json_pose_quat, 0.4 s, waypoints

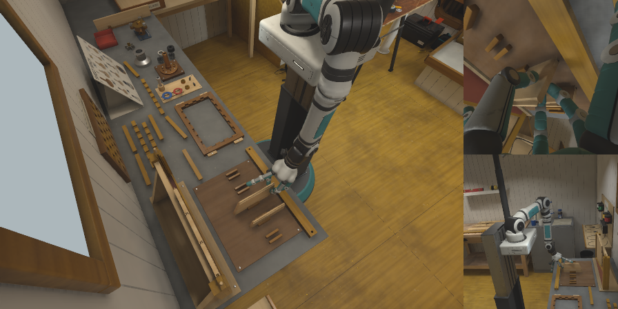R 349 319 71, 45 0 -89, 0 100 -1, 19, tips 0 -18 147, 113 -36 129, 10 13 147, -10 14 147, -113 -37 129. Base. Camera 688 614 993, -25 -48 -84, -86 51 -3
{"arm": {"position": [0.349, 0.319, 0.071], "rotation": [0.234, -0.002, 0.972, -0.003], "gripper": 0.019, "thumb": [0.000, -0.018, 0.147], "index": [0.113, -0.036, 0.129], "middle": [0.010, 0.013, 0.147], "ring": [-0.010, 0.014, 0.147], "little": [-0.113, -0.037, 0.129]}, "base": [0.000, 0.000, 0.000]}

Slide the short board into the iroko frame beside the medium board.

{"arm": {"gripper": 0.000, "thumb": [0.000, -0.011, 0.146], "index": [0.112, -0.037, 0.129], "middle": [0.006, 0.008, 0.147], "ring": [-0.006, 0.008, 0.146]}}
